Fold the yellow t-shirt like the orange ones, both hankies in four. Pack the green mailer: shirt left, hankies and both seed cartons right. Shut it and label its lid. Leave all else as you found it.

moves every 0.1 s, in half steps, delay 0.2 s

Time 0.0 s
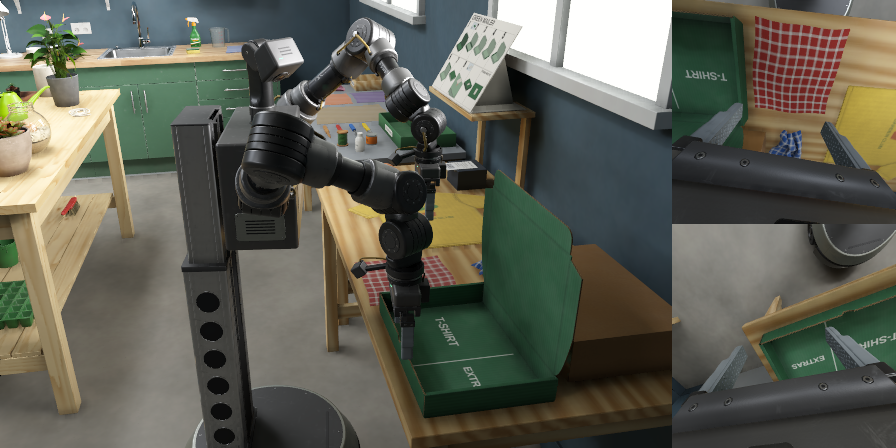C524 R527675505500600500499500600110e474575492 L552656618500600500499500600110e520560671

hold
E509499
E533498
E565496
E597494
E621493
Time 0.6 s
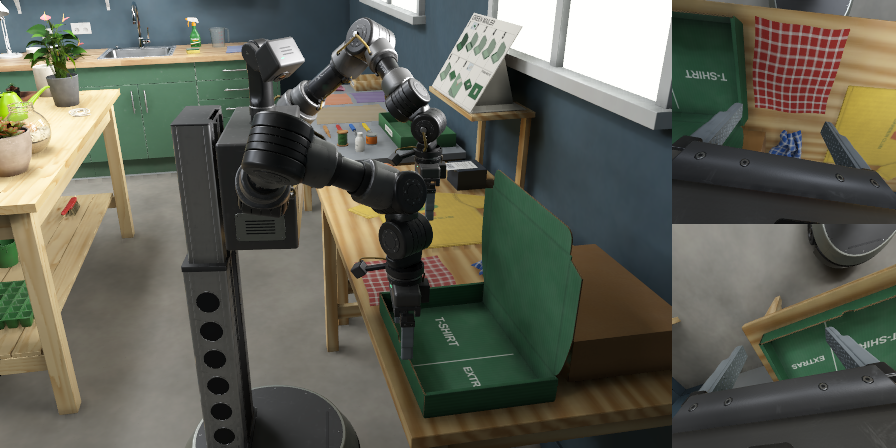C524 R527675505500600500499500600110e474575492 L552656618500600500499500600110e520560671

E631492
E627493
E608494
E576496
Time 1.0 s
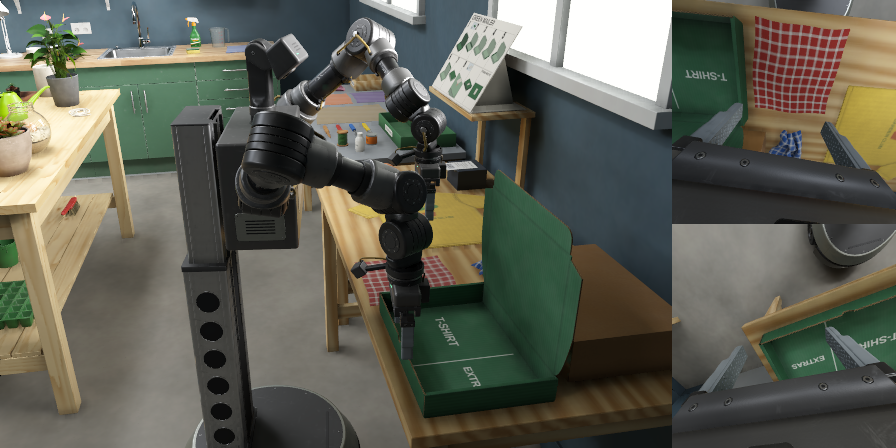C524 R527675505500600500499500600110e474575492 L552656618500600500499500600110e520560671

hold
hold
hold
hold
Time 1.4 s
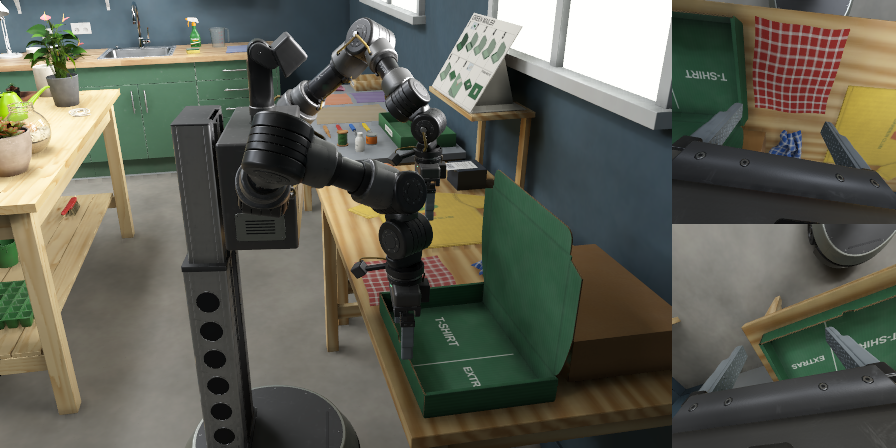C524 R527675505500600500499500600110e474575492 L552656618500600500499500600110e520560671

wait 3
E507498
E530493
E562487
E593480
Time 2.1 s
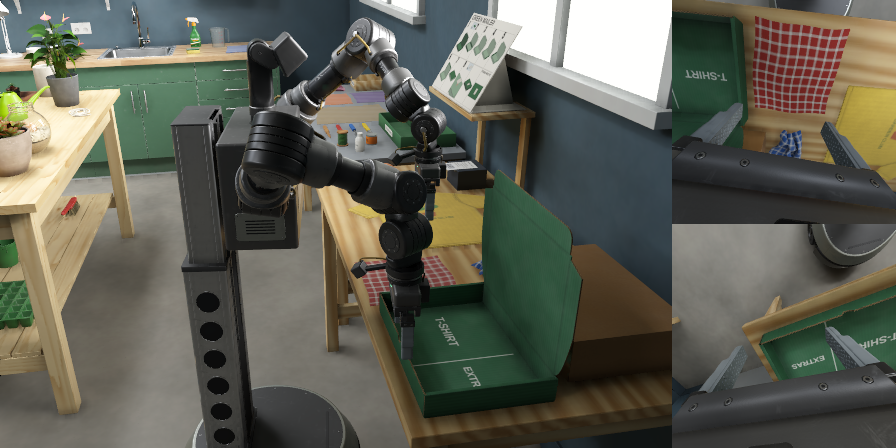C524 R527675505500600500499500600110e474575492 L552656618500600500499500600110e520560671

E610477
E610477
E590481
E556488
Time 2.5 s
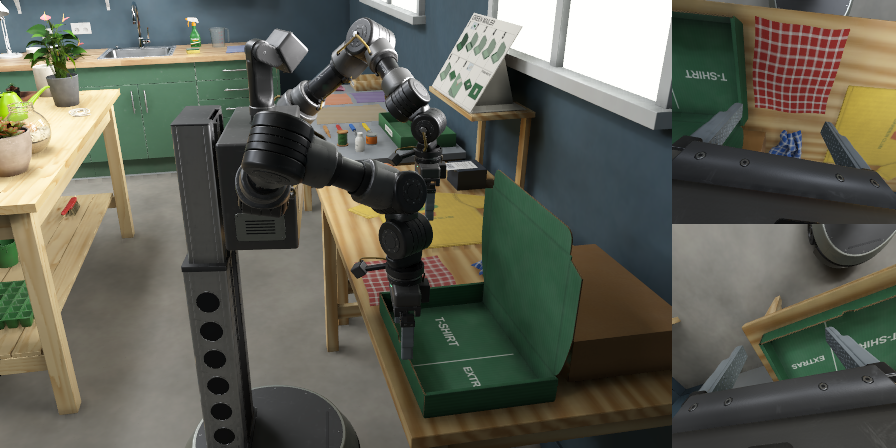C524 R527675505500600500499500600110e474575492 L552656618500600500499500600110e520560671

hold
hold
hold
hold
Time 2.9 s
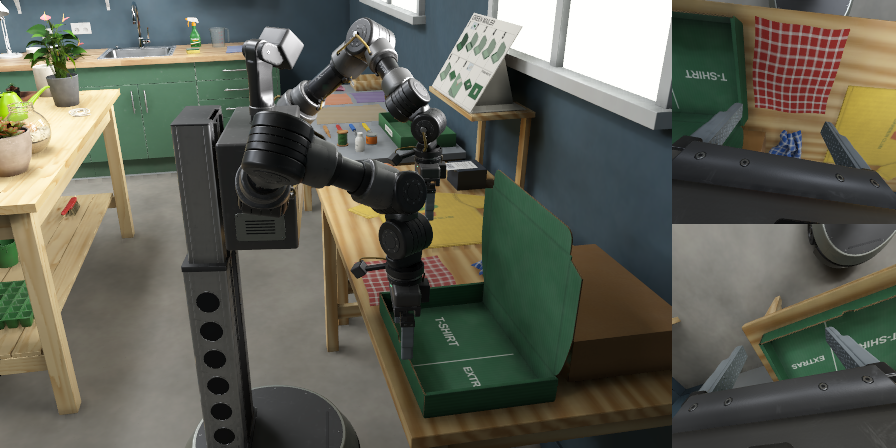C524 R527675505500600500499500600110e474575492 L552656618500600500499500600110e520560671

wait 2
R500498500
R500492500e500492500 L500492500e500492500
R500478500e500478500 L500478500e500478500
R499464501e500464500 L499462501e500464500
R499450501e499454501 L499452501e499454501
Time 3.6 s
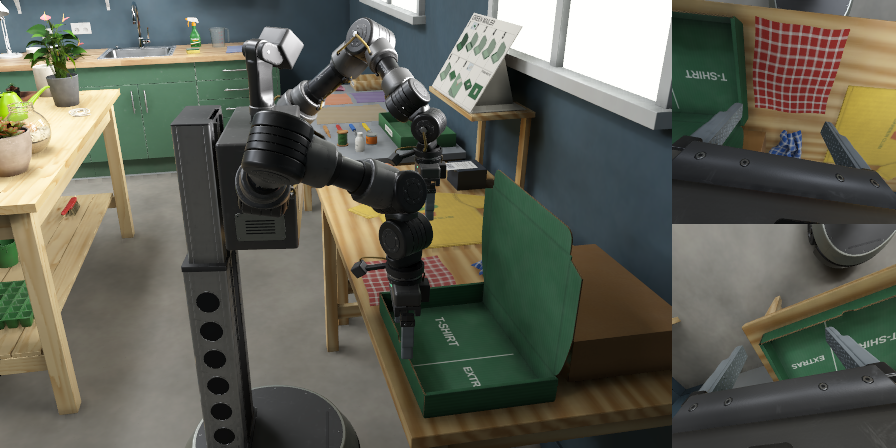C524 R527674505500600500499500600110e474573492 L552655618500600500499500600110e520558671

R499442501e496448504 L499442501e494448502
R500446500e497452503 L500448500e496452501
R500456500e500458500 L500454500e500456500
R500460500e501458499 L500460500e503458500
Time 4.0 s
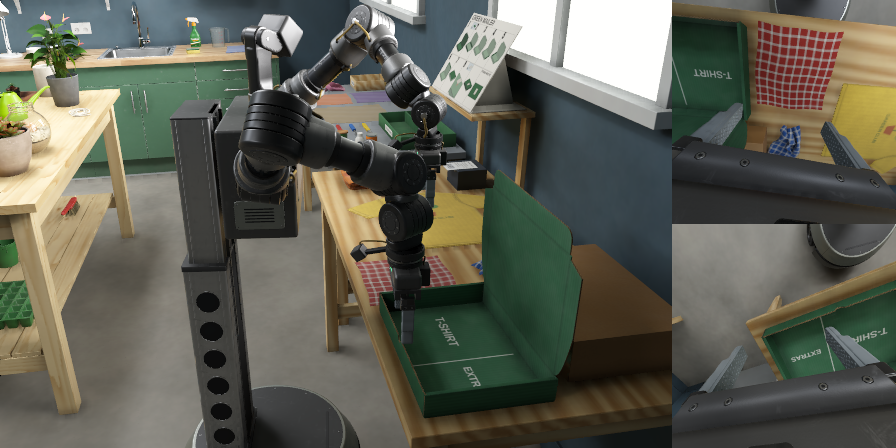C524 R527663505500600500499500600110e473562493 L552645618500600500499500600110e519548672

R500458500e501456499 L500458500e500456500
R499456501e500456500 L500456500e500456500
R499454501e500456500 L499454501e500456500
R499456501e500456500 L499456501e500456500
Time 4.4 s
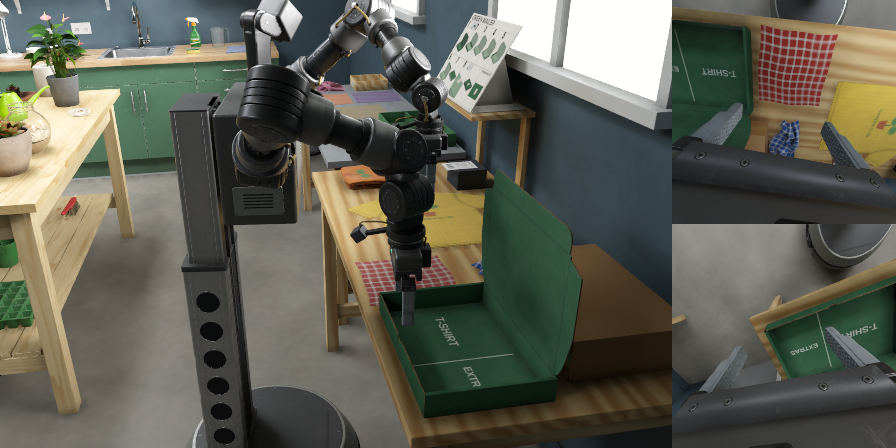C524 R527654505500600500499500600110e473554492 L552636618500600500499500600110e519539672

R500462500e503460500 L501462501e501458499
R500472500e506466498 L501472501e506464498
R501486501 L500486500
R501496501
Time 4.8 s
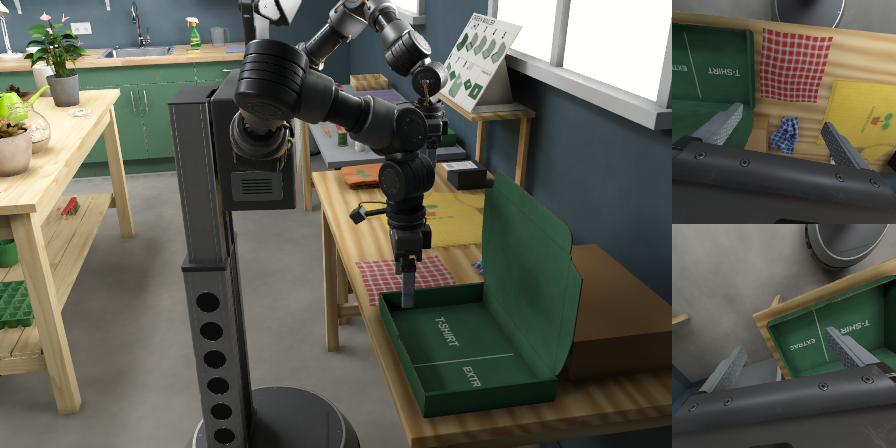C524 R526646505500600500499500600110e474545492 L552627618500600500499500600110e519531671

hold
hold
hold
hold
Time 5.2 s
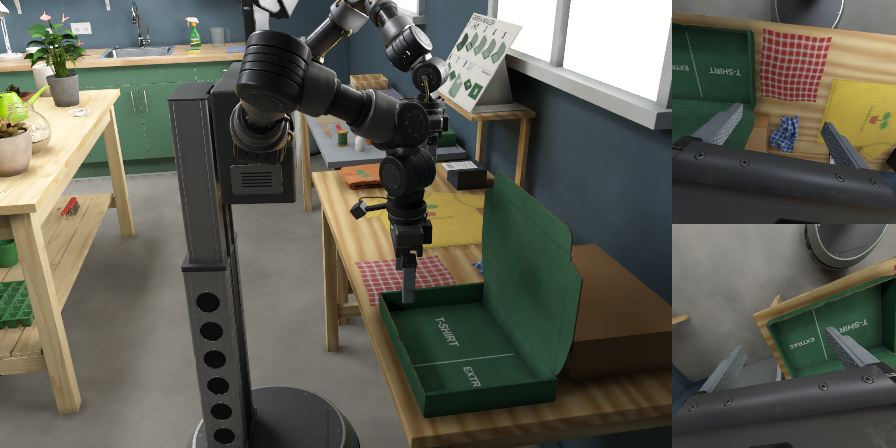C524 R527645505500600500499500600110e474545492 L552626618500600500499500600110e520530671

L499502508500496500500
L500506518500490500495
L500512530500484500500
L498514537500480500491
L497518548500474500500
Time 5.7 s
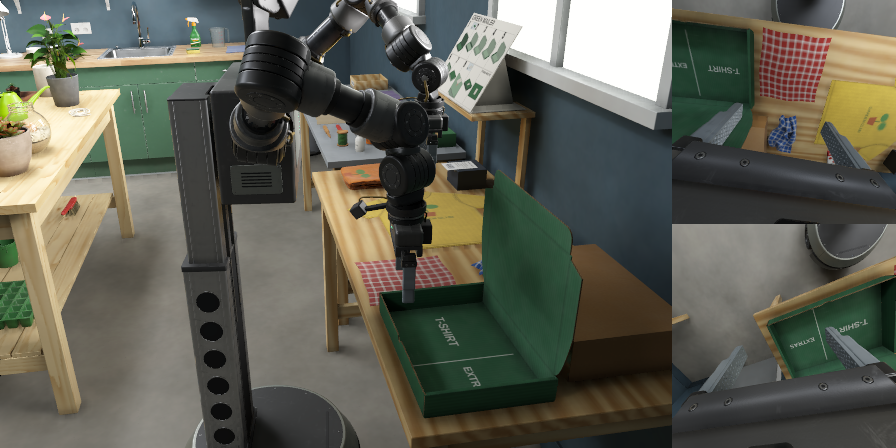C524 R527645505500600500499500600110e474545492 L552627620500600500494500600110e521530674

L497522556500468500495
L498524561500466500500
L498524561500466500496
L496524559500466500500
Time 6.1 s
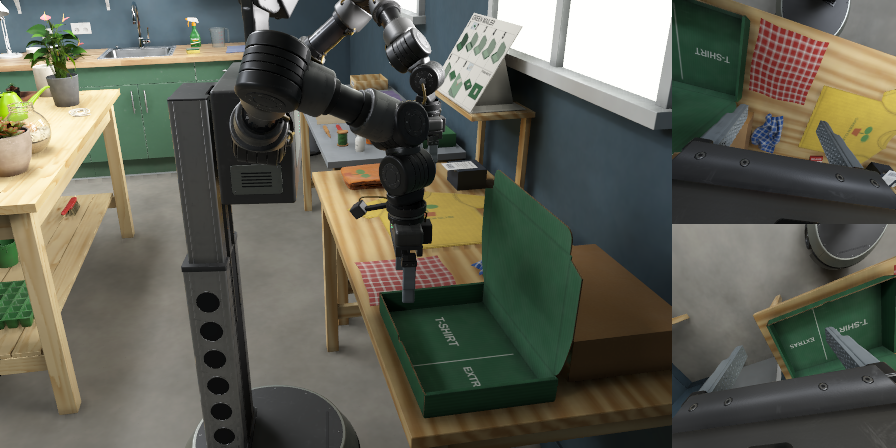C524 R527645505500600500499500600110e474545492 L551631630500600500475500597096e525531684

L496524559500468500495
L496524559500468500500
L498524561500466500495
L498522561500466500500
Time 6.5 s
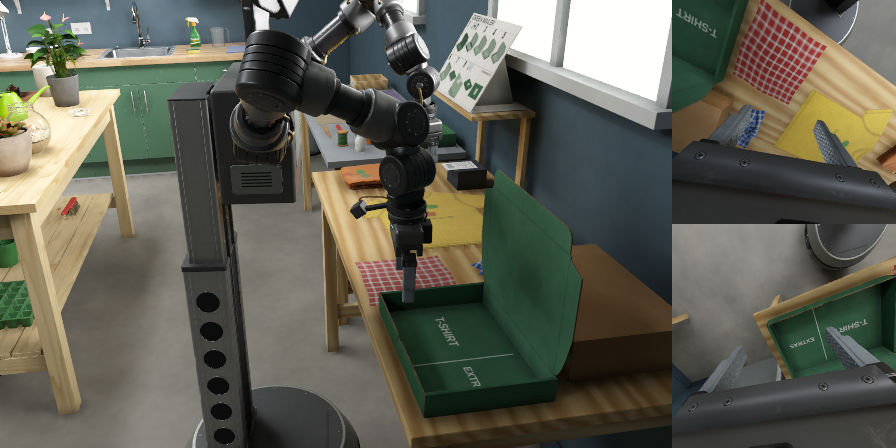C524 R527645505500600500499500600110e474545492 L551637643500600500453500588087e528533694

L496522559501466501496
L496524559501466501500
L498524558500468500495
L498524558500468500500e512522556
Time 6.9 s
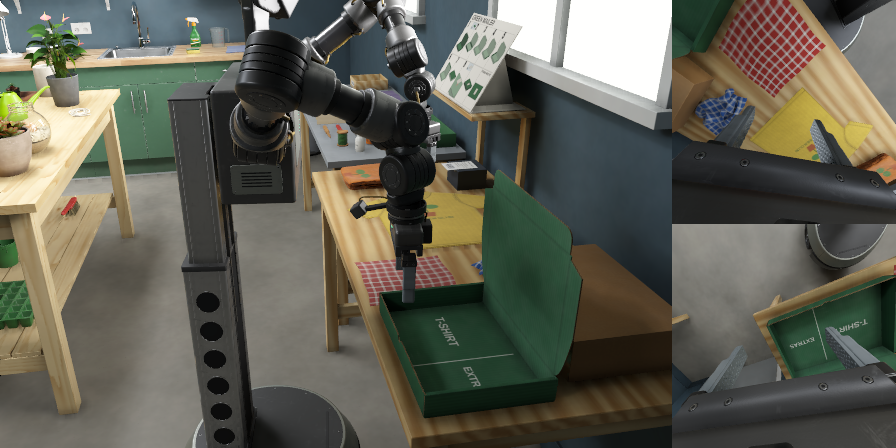C524 R527645505500600500499500600110e474545492 L550641653500600500435500576078e530535703

L496524559500468500495e513528560
L496524559500466500500
L498524561500466500496e506528558
L498524558500466500500e506534561
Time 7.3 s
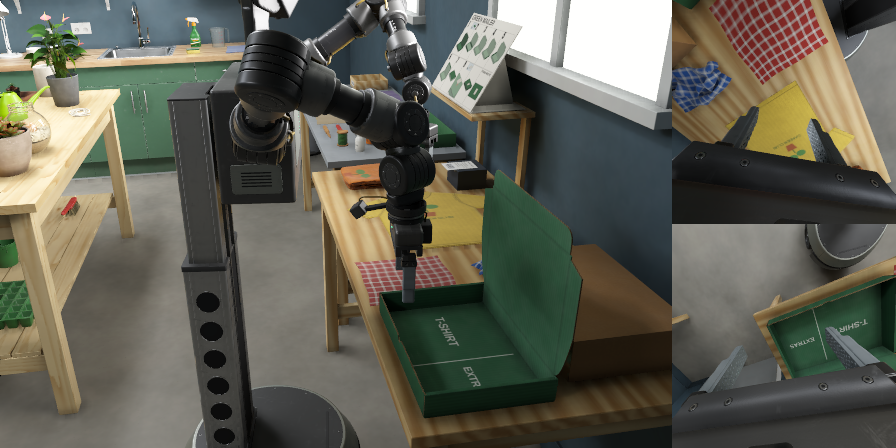C524 R527645505500600500499500600110e474544492 L550647667500600499417500556068e533540717

L496524559500468500495e507544566
L496524559501468499500e502538562
L496524559501466499496e497532556
L496524559501466501500e496540559
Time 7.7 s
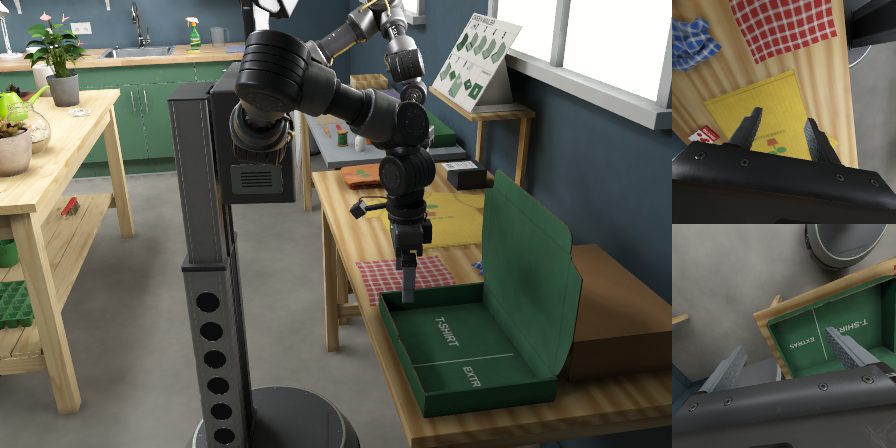C524 R527645505500600500499500600110e474544492 L549652679500600499406500535059e534548731

L498522558500468500497e493542562
L498520552500472500500
L499518544500476500500
L498514531500482500500
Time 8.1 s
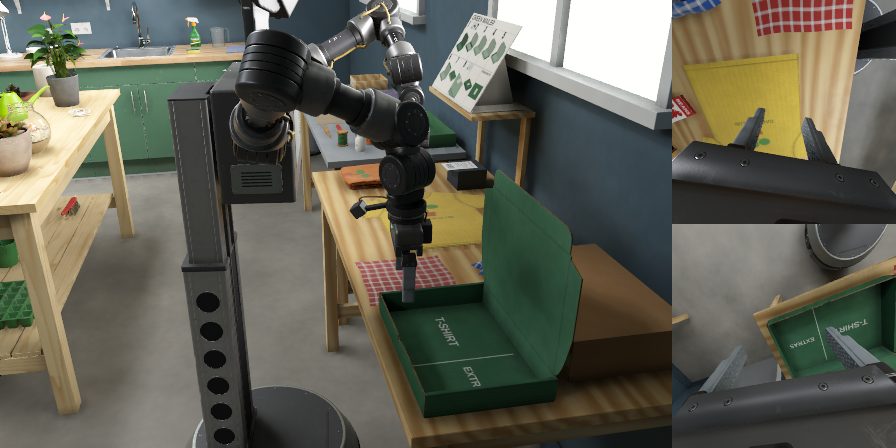C524 R527645505500600500499500600110e474544492 L549656691500600500401500512052e532555743

L497510521500486500500
L499504511
L500500506501498499497
L500500500501500499497
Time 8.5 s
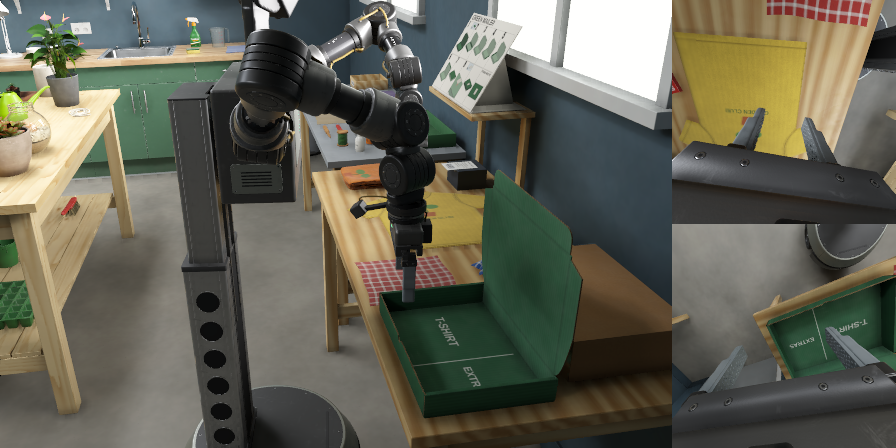C524 R527645505500600500499500600110e474544492 L548659697500600499400500500052e531558747

hold
hold
hold
hold
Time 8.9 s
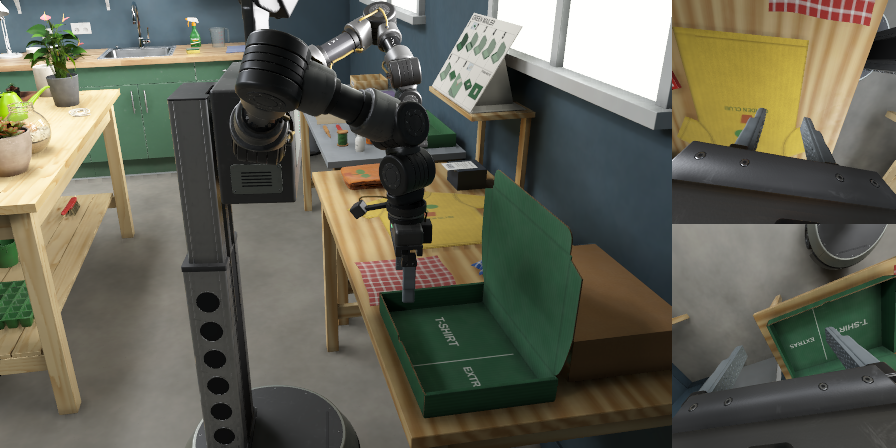C524 R527645505500600500499500600110e474544492 L548659697500600500400500499049e531558747

hold
R497502500
R493506501503502500500
R487510503506504500500
R481514506511504501500
R475520508514506501500
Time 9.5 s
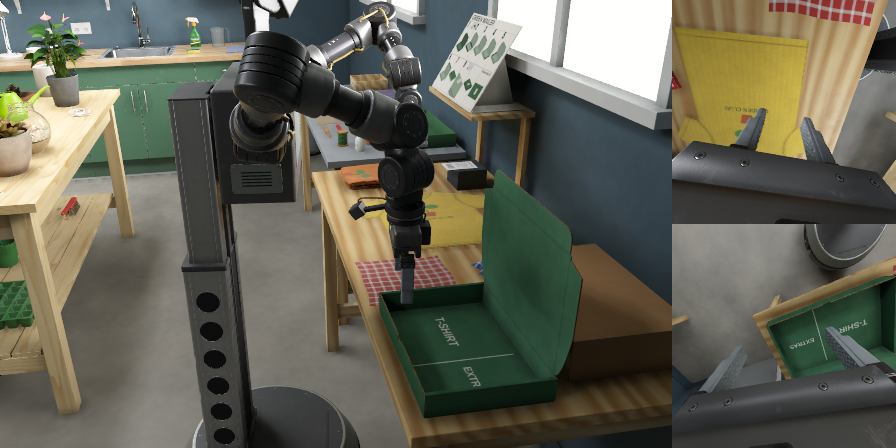C524 R526646505500600501500499600110e473545492 L548659697500600500400500499049e531558747

R472526514514506501500
R469530522517506501500
R470534529521506503500e468554473
R471538539524504503500e472564471
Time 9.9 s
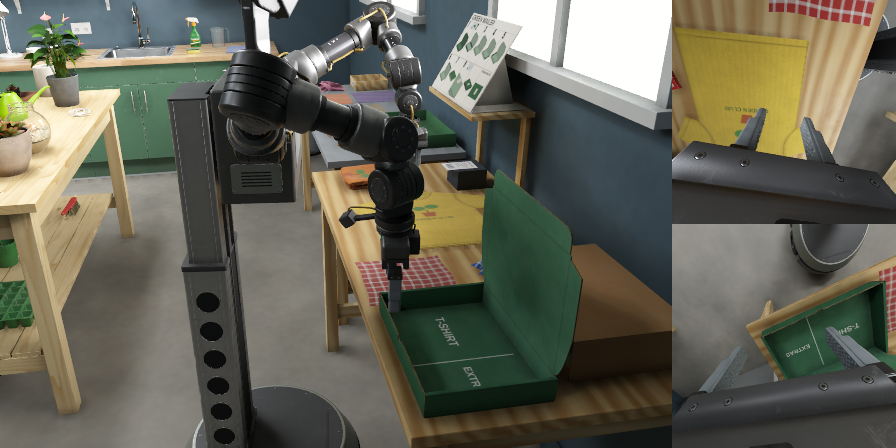C524 R520651508500599513505487599110e466552486 L548659697500600500400500499049e531558747

R470542551527502503500e475574472
R472544562530502503500e476578473 L500498500
R474544576532498503500e484586476
R478542589535494504500e497590481
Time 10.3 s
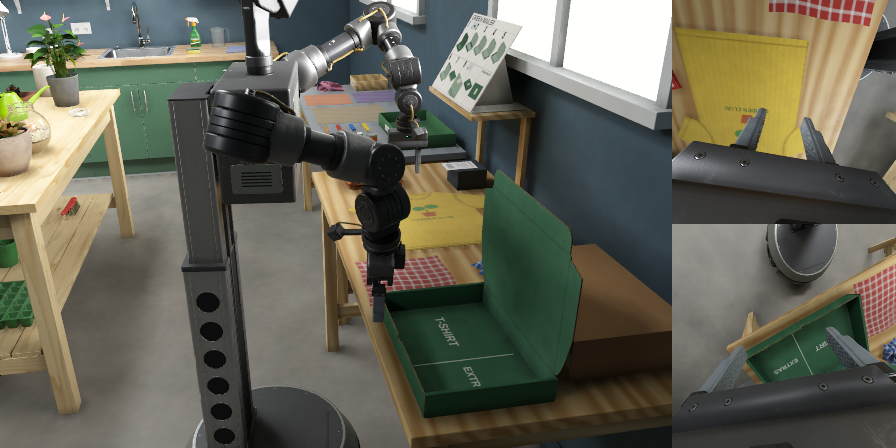C524 R514660518498595531507469595110e461567480 L548659697500600500400500499049e531558747

R481538602537490505500e507598483
R485532612537486505500e519602488
R487524621537480505500
R488514628537476502500
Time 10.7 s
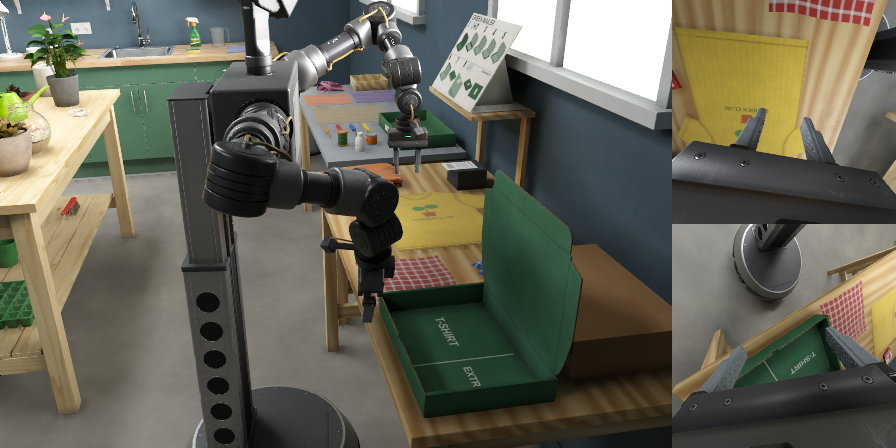C524 R510668539492584554503446584110e461587477 L548659697501600500400501499049e531558747

R486506630534470502500e563590511
R492498624530466498500e578576519
R507492622526462490500e593564527
R517492613521464484500e601554536
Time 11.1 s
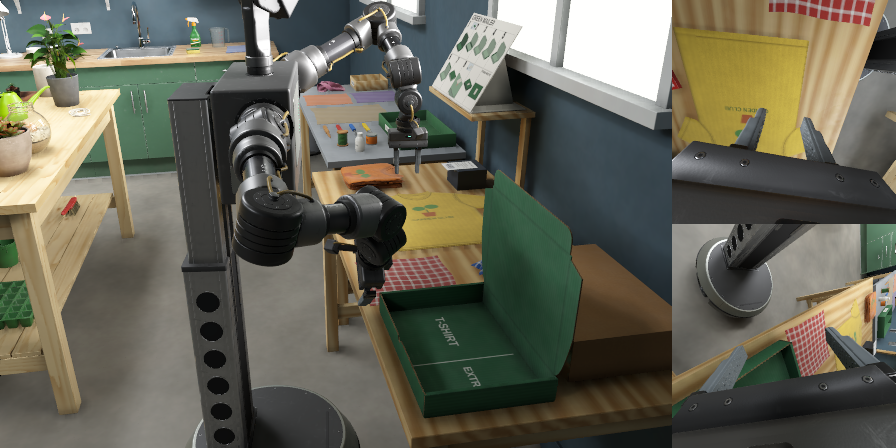C524 R508669564479569569488428568110e474606479 L548659697501600500400501499049e531558747

R525492601514464480500e602536540
R527490594510462475500e613518549
R523488586506462473500e611500554
R519486579502462472500e611480559
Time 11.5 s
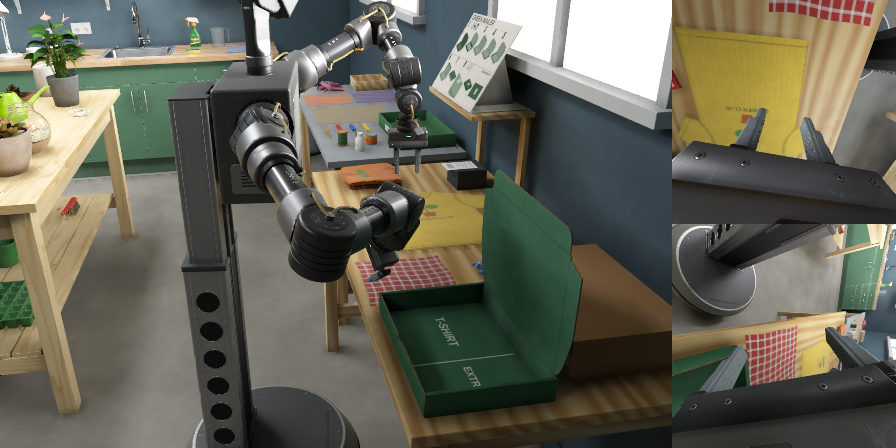C524 R512668586469565570461424553110e496614488 L548659697501600500400501499049e531558747

R516488569499462472500e608462565
R513490558495462470500e599450567
R514492546492462470500e592436571
R515494535488462471500e586424576
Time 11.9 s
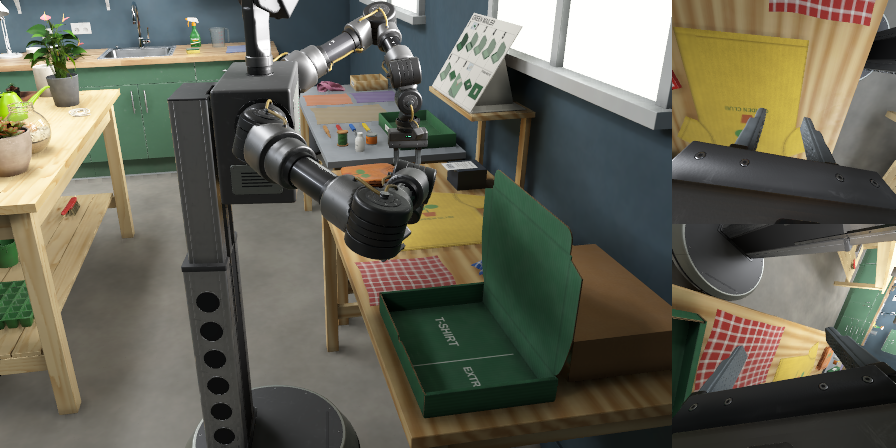C524 R515666601465572560434435538110e519607501 L548659697501600500400501499049e531557747

R517496522483464472500e576416577
R520496514482468471500e560410577
R522498504480470472500e548410575
R526498493480472472500e535404576
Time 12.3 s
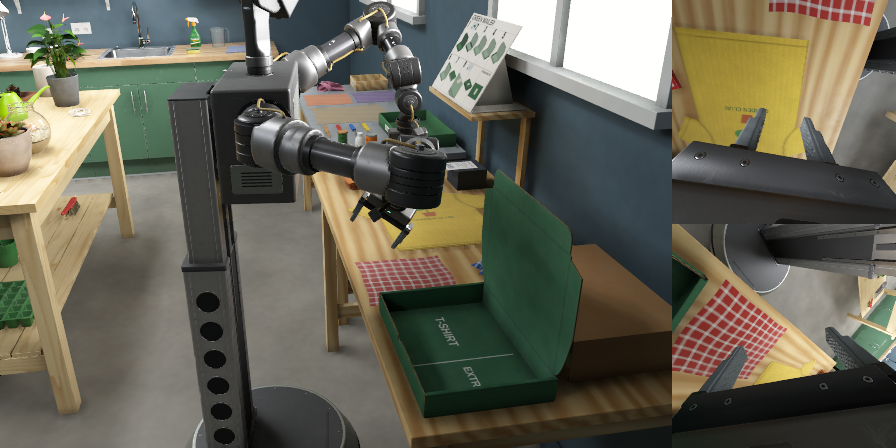C524 R519665606467584543414455524110e534591516 L548659698500600500400500499049e531557747

R529496485479474473500e524406569
R532492482477478475500e516408566 L500500500
R532492479479482476500e507416563
R533490477480484478500e501424558
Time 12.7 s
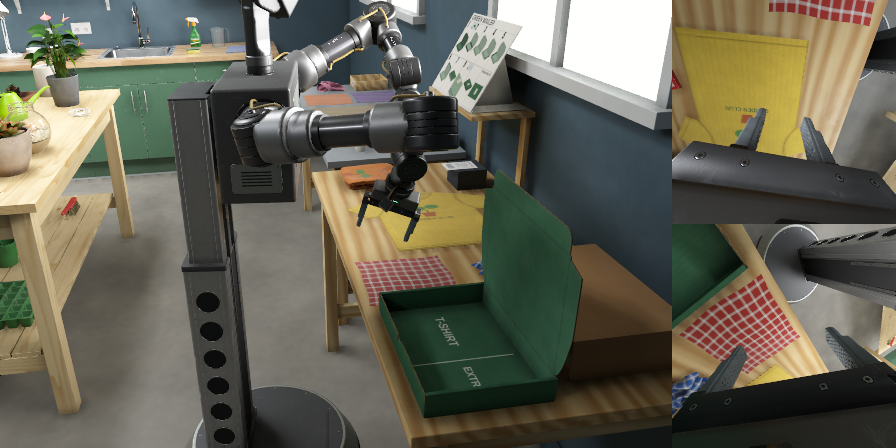C524 R525664604478595524404475512110e540572531 L548659697500600500400500499049e531558747

R533488474480484480500e497430554
R531486475481488482500e494440548
R528486478485490484500e490446541
R522488480488492487500e491456535
